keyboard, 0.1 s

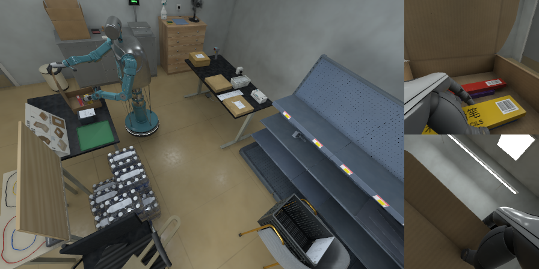R -1184 1026 1313, -53 74 -41, -58 -67 -46, 0, tips 15 39 122, 20 52 122, 6 52 124. L -1010 1329 1358, -42 74 52, 78 0 63, 26, tips 16 -18 124, 16 -74 125, 7 -45 63. Base. Camera 2104, 13 78 61, 99 -16 0

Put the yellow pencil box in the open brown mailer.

R> s1 k3 j3 L> x15
